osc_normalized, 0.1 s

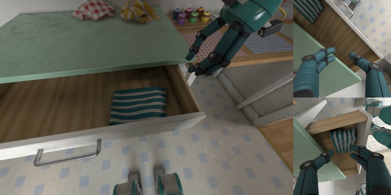R 368 -163 871, 1 44 -90, -98 16 7, 40, tips 0 -29 145, 12 28 147, -12 28 147. L 322 351 959, 14 -9 -99, -63 76 -16, 34, tips 0 26 146, 12 -25 146, -12 -25 146. Base. Head -9 57. Camera 177 -10 1030, 54 -8 -84, -15 -99 0

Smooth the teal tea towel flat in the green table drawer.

[0.005, -0.047, 0.024, -0.026, 0.018, -0.070, 0.36, 0.000, 0.000, 0.000, 0.000, 0.000, 0.000, 0.000, 0.000, 0.000, 0.019, -0.079, -0.025, 0.002, 0.014, -0.069, 0.45, 0.000, 0.000, 0.000, 0.000, 0.000, 0.000, 0.000, 0.000, 0.000, 0.000, 0.000, 0.000, 0.000, 0.000]
